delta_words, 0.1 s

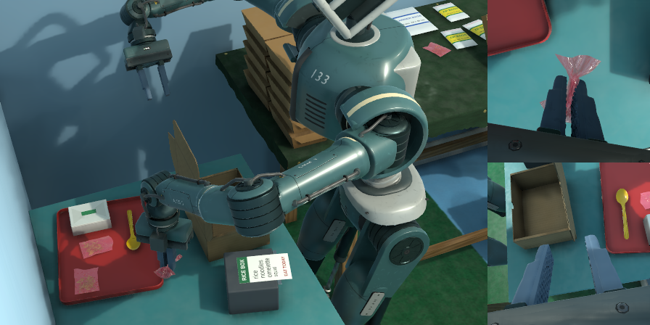R -252 1075 1570, 25 70 -67, -94 -1 -35, 34. L -214 1243 1163, -2 100 -6, 96 0 -27, 7. Base. Camera 1349, -3 64 77, 100 4 0

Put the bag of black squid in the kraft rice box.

R right 0 tipaway 0 L right 51 up 23 near 19 tipnear 2 cw 9 open 1 B500500500
